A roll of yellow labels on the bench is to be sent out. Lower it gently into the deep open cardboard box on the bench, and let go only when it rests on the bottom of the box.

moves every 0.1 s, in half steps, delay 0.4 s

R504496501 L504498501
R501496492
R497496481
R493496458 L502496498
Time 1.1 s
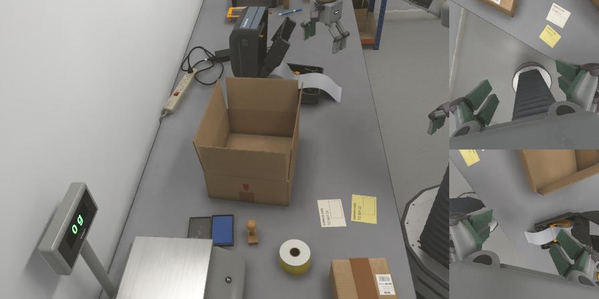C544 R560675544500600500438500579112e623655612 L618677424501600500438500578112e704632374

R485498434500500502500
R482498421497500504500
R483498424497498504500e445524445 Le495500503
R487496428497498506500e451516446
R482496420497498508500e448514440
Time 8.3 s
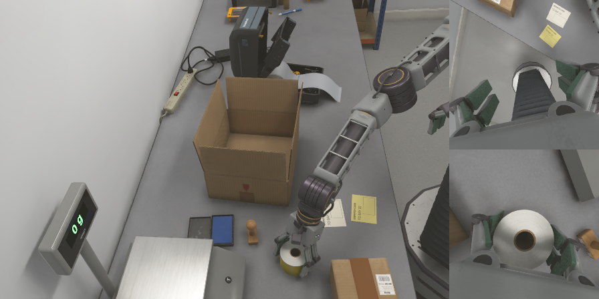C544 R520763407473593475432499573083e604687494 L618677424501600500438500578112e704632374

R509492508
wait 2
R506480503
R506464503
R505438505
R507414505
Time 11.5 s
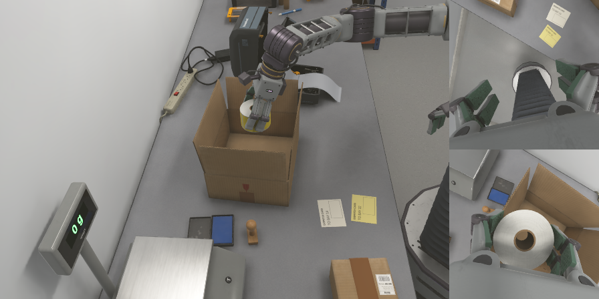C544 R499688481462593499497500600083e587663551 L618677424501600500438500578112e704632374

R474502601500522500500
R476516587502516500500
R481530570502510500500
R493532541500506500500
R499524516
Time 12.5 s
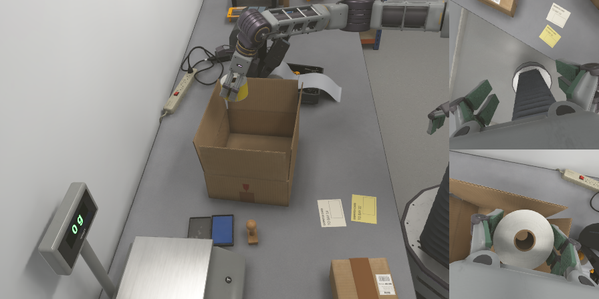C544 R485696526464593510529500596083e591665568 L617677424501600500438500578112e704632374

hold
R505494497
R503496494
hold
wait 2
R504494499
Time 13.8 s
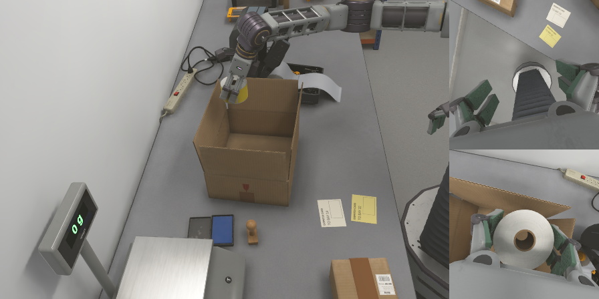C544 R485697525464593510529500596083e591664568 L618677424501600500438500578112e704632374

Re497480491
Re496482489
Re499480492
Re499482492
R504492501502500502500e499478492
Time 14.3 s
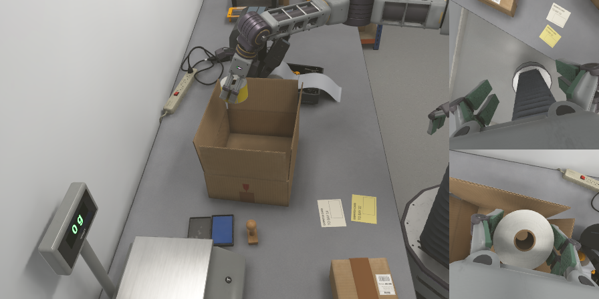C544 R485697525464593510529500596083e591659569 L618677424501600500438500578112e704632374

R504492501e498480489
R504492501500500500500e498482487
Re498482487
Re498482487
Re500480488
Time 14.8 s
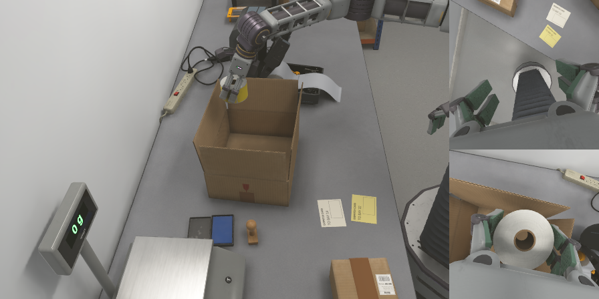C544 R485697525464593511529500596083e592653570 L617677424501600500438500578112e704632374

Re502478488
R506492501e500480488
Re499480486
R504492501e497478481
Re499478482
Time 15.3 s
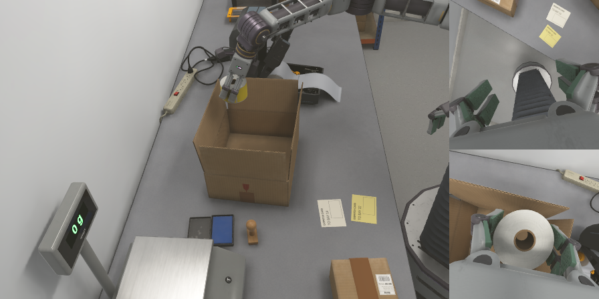C544 R485697525464593511529500596083e593648570 L618677424501600500438500578112e704632374

Re499478482
hold
Re499482482
hold
R504490501e499490486
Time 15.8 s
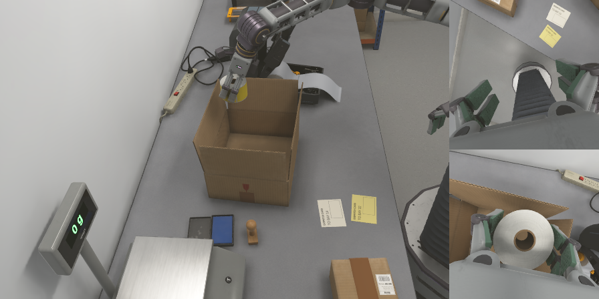C544 R485697525464593510529500596083e594642569 L618677424501600500438500578112e704632374

Re495496485
hold
hold
hold
R506504501
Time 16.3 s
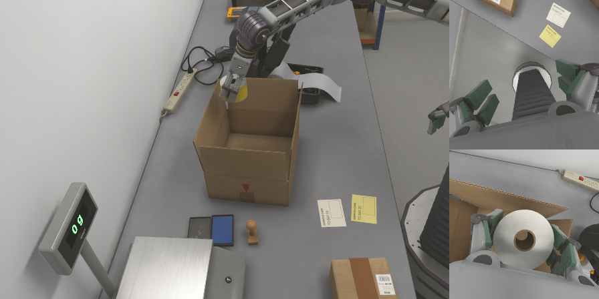C544 R485697525464593510528500596083e595637567 L618677424501600500438500578112e704632374

R506516501
R504536499e489532496
R503552496e486548499
R502576498e486556499
R504588499e484560497
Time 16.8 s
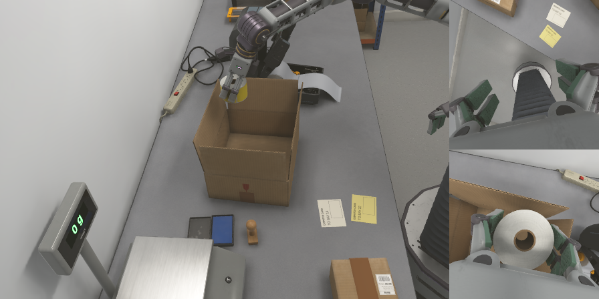C544 R485698525464593510529500596083e595637567 L618677424501600500438500578112e704632374

R504596499e487554492
R504598499
R504600499
R504598499
R504594499
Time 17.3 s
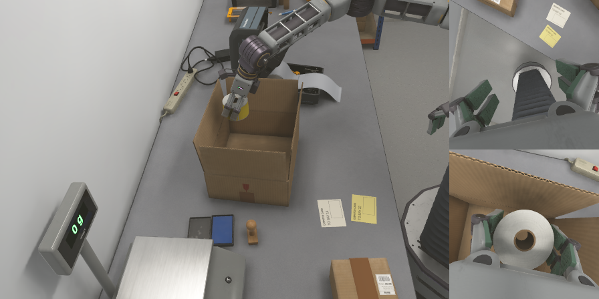C544 R485718525464593511529500596083e592649569 L617677424501600500438500578112e704632374

R504588499
R505572497
R504554499
R505534497
R504520499
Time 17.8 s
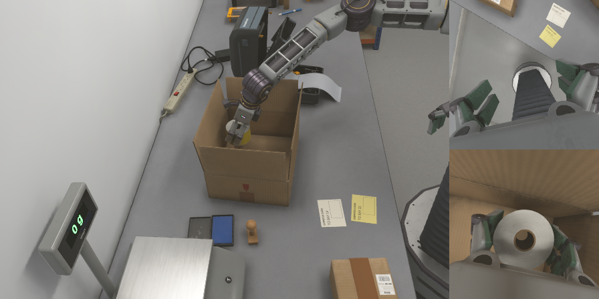C544 R485747525464593511529500596083e590659565 L618677424501600500438500578112e704632374

R504510501
R504508501
R504506499
R504504499
R504504499
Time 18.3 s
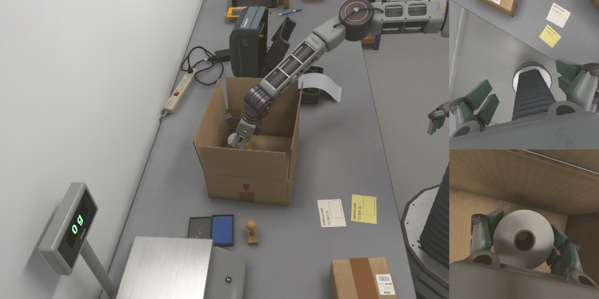C544 R485760525464593511529500596083e589666561 L618677424501600500438500578112e704632374

hold
hold
R504506499498500500529
hold
hold
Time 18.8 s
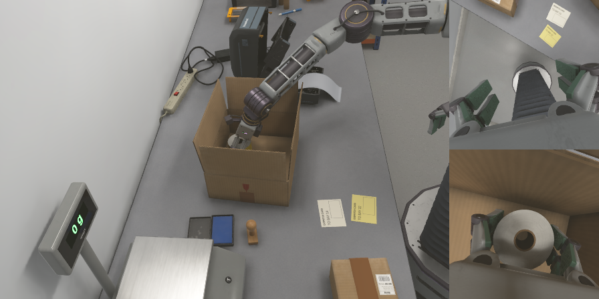C544 R485761525464593511529499596083e589667560 L618677424501600500438500578112e704632374

hold
hold
hold
R504490501
R504482501e496492489
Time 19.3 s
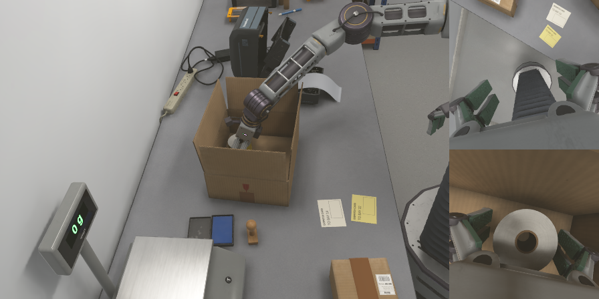C544 R484763525464593511529500596112e588668559 L617677424501600500437501578112e704633374

R504464501
R502442498
R504424501
R504408501
R504398503
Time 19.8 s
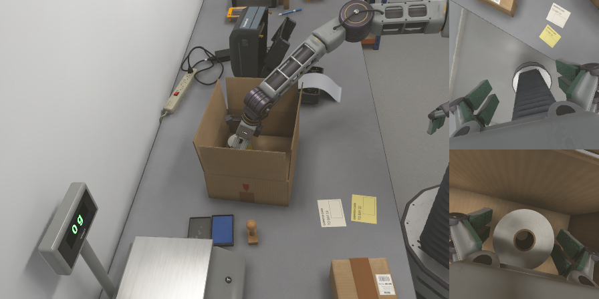C544 R485761525464593511529500596112e589666560 L617677424501600500438500578112e704632374

R504394501
R504392501502500500500
R504394501
R504392501
R504394501e501470492
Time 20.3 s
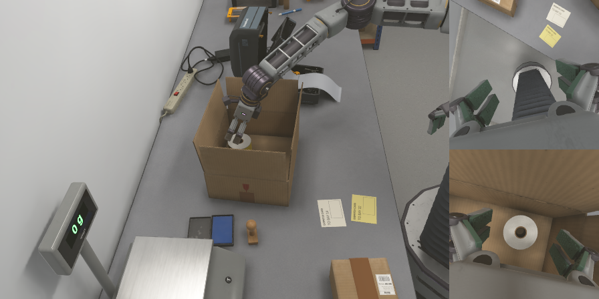C544 R485738525464593510529501596112e590658566 L618677424501600500438500578112e704632374

R504394501e502466488
R504396501
R504404501
R504418499
R502438498
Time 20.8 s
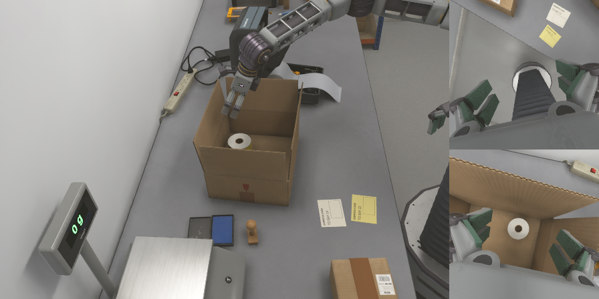C544 R485711525464593510528500596112e593650570 L618677424501600500438500578112e704633374

R502460500
R504476501
hold
hold
hold
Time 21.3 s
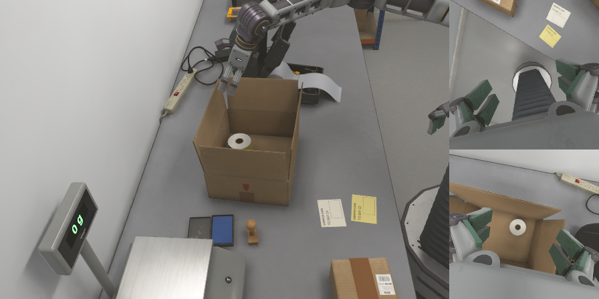C544 R485690525464593511528500596112e593643569 L618677424501600500438500578112e704632374

hold
hold
hold
hold
hold
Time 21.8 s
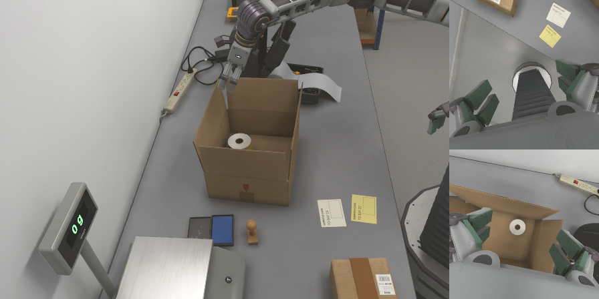C544 R485688525464593511528500596112e594642568 L618677424501600500438500578112e704632374

hold
hold
hold
hold
hold
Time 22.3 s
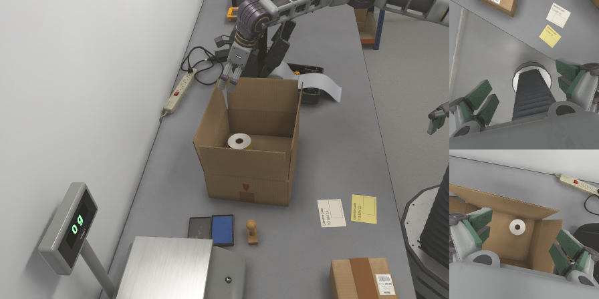C544 R485688525464593511528500596112e594642568 L618677424501600500438500578112e704632374

done
